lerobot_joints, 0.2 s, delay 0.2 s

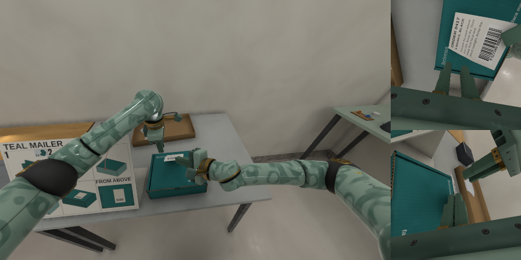R joints 60 43 -83 124 10 -46 9, 488 -21 922, 67 65 -35, 50 -4 86, 0. L joints 79 8 -62 72 111 -134 9, 560 46 930, 0 0 -100, -100 9 0, 18. Torso joints 292. Base. Head -12 40. Camera 168 -17 1337, 75 -16 -64, -21 -98 0
{"right_j1.pos": 59.6, "right_j2.pos": 43.3, "right_j3.pos": -82.6, "right_j4.pos": 124.1, "right_j5.pos": 9.6, "right_j6.pos": -46.0, "right_j7.pos": 8.8, "right_grip.pos": 0, "left_j1.pos": 78.7, "left_j2.pos": 8.0, "left_j3.pos": -61.8, "left_j4.pos": 71.6, "left_j5.pos": 111.0, "left_j6.pos": -133.5, "left_j7.pos": 8.7, "left_grip.pos": 16, "t1.pos": 292.3, "forward.pos": 0.0, "left.pos": 0.0, "turn_left.pos": 0.0, "pan.pos": -12.0, "tilt.pos": 40.0}

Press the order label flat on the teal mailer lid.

{"right_j1.pos": 55.8, "right_j2.pos": 43.8, "right_j3.pos": -82.6, "right_j4.pos": 122.7, "right_j5.pos": 6.4, "right_j6.pos": -43.2, "right_j7.pos": 9.4, "right_grip.pos": 0, "left_j1.pos": 75.6, "left_j2.pos": 3.7, "left_j3.pos": -62.0, "left_j4.pos": 67.4, "left_j5.pos": 103.4, "left_j6.pos": -128.8, "left_j7.pos": 5.1, "left_grip.pos": 0, "t1.pos": 292.1, "forward.pos": 0.1, "left.pos": 0.0, "turn_left.pos": 0.0, "pan.pos": -12.0, "tilt.pos": 40.0}
